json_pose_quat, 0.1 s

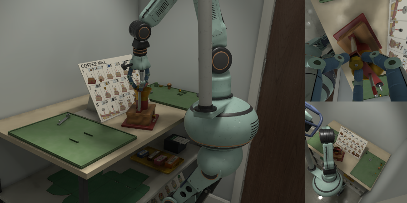R 233 214 201, 7 -16 -99, 75 -64 15, 28, tips 0 -22 146, 20 9 147, -16 15 146. Base. Camera -533 1267 563, 52 -79 -32, -82 -56 6
{"arm": {"position": [0.233, 0.214, 0.201], "rotation": [0.085, 0.907, 0.413, -0.002], "gripper": 0.028, "thumb": [0.000, -0.022, 0.146], "index": [0.020, 0.009, 0.147], "middle": [-0.016, 0.015, 0.146]}, "base": [0.000, 0.000, 0.000]}

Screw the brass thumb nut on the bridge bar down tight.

{"arm": {"position": [0.233, 0.213, 0.201], "rotation": [0.086, 0.907, 0.413, -0.002], "gripper": 0.034, "thumb": [0.000, -0.025, 0.147], "index": [0.022, 0.012, 0.147], "middle": [-0.022, 0.013, 0.147]}}
